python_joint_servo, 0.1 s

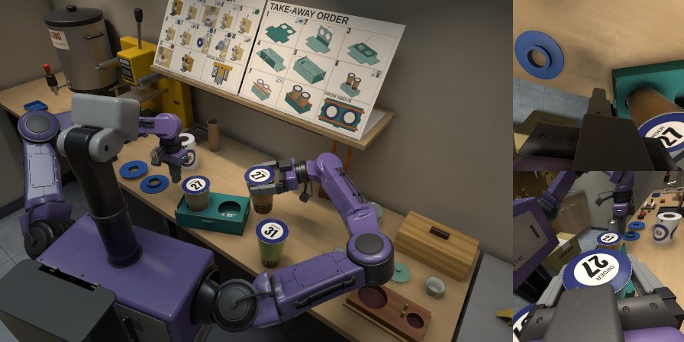R joints 117 57 62 94 26 -89 -66, 472 -131 201, -29 92 -25, 95 31 1, 94. L joints 137 37 49 103 -28 -91 66, 487 171 103, -1 0 -100, -16 -99 0, 0. Torso joints 573. Base. Camera -277 -412 867, 73 28 -62, 36 -93 1
right.servo_j([2.040, 1.003, 1.090, 1.637, 0.457, -1.549, -1.154])
right.gripper.move(0.094)
left.servo_j([2.394, 0.637, 0.858, 1.794, -0.492, -1.586, 1.151])
left.gripper.move(0.000)
torso.move(0.573)
base.move(0.000, 0.000, 0.000)

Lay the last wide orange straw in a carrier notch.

right.servo_j([2.049, 0.954, 1.121, 1.713, 0.451, -1.344, -1.207])
right.gripper.move(0.088)
left.servo_j([2.395, 0.639, 0.858, 1.795, -0.492, -1.585, 1.151])
